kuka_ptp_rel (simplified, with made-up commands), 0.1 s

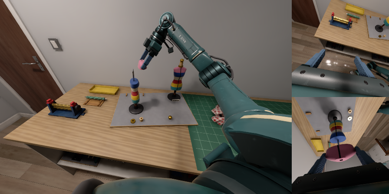R joints 88 43 -51 65 -82 101 -44, 576 -266 349, 18 53 -83, -95 32 0, 88. L joints 132 92 -109 100 -71 78 -24, 442 446 314, 52 -35 -78, -56 -83 1, 92. Torso joints 404. Base. Head -28 38. Camera 106 -41 525, 70 -37 -61, -47 -89 0

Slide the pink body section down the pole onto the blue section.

R: PTP_REL {A1 0.13, A2 -1.09, A3 -0.29, A4 -0.60, A5 -0.41, A6 -0.48, A7 0.26}
R: GRIP(83.8)
